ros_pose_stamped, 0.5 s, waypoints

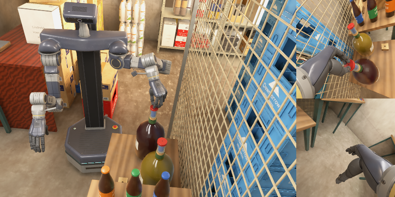R 531 -198 181, 0 0 -100, 100 0 0, 96, tips 15 -12 123, 21 106 124, 4 106 125, -13 107 122, -28 104 102. L 500 389 397, 0 0 -100, -90 -43 0, 10, tips 15 -32 124, 24 -56 126, 6 -58 125, -10 -41 66, -22 -39 60. Base. Camera 1356 174 1111, -78 16 -61, 14 99 9
right_pose: {position: {x: 0.5312, y: -0.1977, z: 0.1808}, orientation: {x: -0.707, y: -0.707, z: 0.001, w: 0.001}}
right_gripper: {position: 0.0960}
right_thumb: {thumb_x: 0.0149, thumb_y: -0.0120, thumb_z: 0.1231}
right_index: {index_x: 0.0211, index_y: 0.1056, index_z: 0.1242}
right_middle: {middle_x: 0.0039, middle_y: 0.1063, middle_z: 0.1253}
right_ring: {ring_x: -0.0126, ring_y: 0.1067, ring_z: 0.1216}
right_little: {little_x: -0.0282, little_y: 0.1044, little_z: 0.1022}
left_pose: {position: {x: 0.5000, y: 0.3894, z: 0.3970}, orientation: {x: -0.844, y: 0.536, z: -0.001, w: 0.000}}
left_gripper: {position: 0.0102}
left_thumb: {thumb_x: 0.0154, thumb_y: -0.0318, thumb_z: 0.1244}
left_index: {index_x: 0.0240, index_y: -0.0558, index_z: 0.1258}
left_middle: {middle_x: 0.0065, middle_y: -0.0580, middle_z: 0.1254}
left_ring: {ring_x: -0.0102, ring_y: -0.0406, ring_z: 0.0656}
left_little: {little_x: -0.0217, little_y: -0.0391, little_z: 0.0595}
base: {forward: 0.0000, left: 0.0000, turn_left: 0.000}

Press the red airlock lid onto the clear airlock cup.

right_pose: {position: {x: 0.5312, y: -0.1980, z: 0.1808}, orientation: {x: -0.707, y: -0.707, z: 0.001, w: 0.001}}
left_pose: {position: {x: 0.4994, y: 0.3887, z: 0.3901}, orientation: {x: -0.844, y: 0.536, z: -0.001, w: 0.000}}
left_gripper: {position: 0.0000}
left_thumb: {thumb_x: 0.0145, thumb_y: -0.0414, thumb_z: 0.1245}
left_index: {index_x: 0.0240, index_y: -0.0498, index_z: 0.1258}
left_middle: {middle_x: 0.0065, middle_y: -0.0503, middle_z: 0.1255}
left_ring: {ring_x: -0.0102, ring_y: -0.0406, ring_z: 0.0657}
left_little: {little_x: -0.0215, little_y: -0.0391, little_z: 0.0596}
base: {forward: 0.0000, left: -0.0001, turn_left: 0.000}
